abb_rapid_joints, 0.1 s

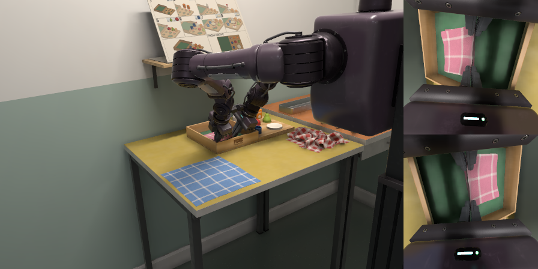R joints 89 13 -118 77 -39 -19 60, 634 0 31, 53 17 -83, 84 -1 53, 3. L joints 86 29 -112 84 -38 -20 47, 635 89 31, 52 -17 -84, -85 0 -52, 2. Torso joints 698. Base. Camera -454 793 539, 81 -47 -35, -52 -85 -6
T_ROB_R: MoveAbsJ [89.3,13.2,-118.0,77.0,-38.5,-19.3,59.7], vmax, fine, tool0;
T_ROB_R: g_MoveTo 3.3;
T_ROB_L: MoveAbsJ [85.8,29.4,-111.8,83.8,-37.8,-20.1,46.6], vmax, fine, tool0;
T_ROB_L: g_MoveTo 2.4;
Set_torso [698.4];
Set_base [0.0,0.0,0.0];

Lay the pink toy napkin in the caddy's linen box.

T_ROB_R: MoveAbsJ [89.1,13.0,-117.8,76.6,-39.3,-18.4,59.8], vmax, fine, tool0;
T_ROB_R: g_MoveTo 2.0;
T_ROB_L: MoveAbsJ [86.2,29.1,-112.9,83.8,-37.6,-19.4,47.3], vmax, fine, tool0;
T_ROB_L: g_MoveTo 1.9;
Set_base [0.1,-0.1,0.0];
